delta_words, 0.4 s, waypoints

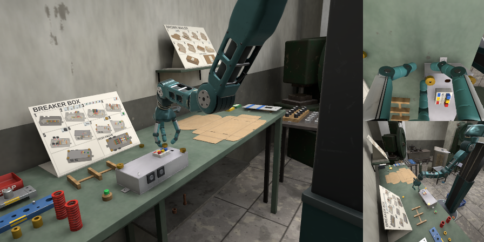R -85 354 976, 0 100 0, 35 0 -94, 42, tips 0 -26 152, 23 13 152, -31 18 155. Base. Camera 433, -1 27 96, 100 6 0

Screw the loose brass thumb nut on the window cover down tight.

R right 17 down 1 near 4 tipaway 0 close 7t500500500i500499500m509495498
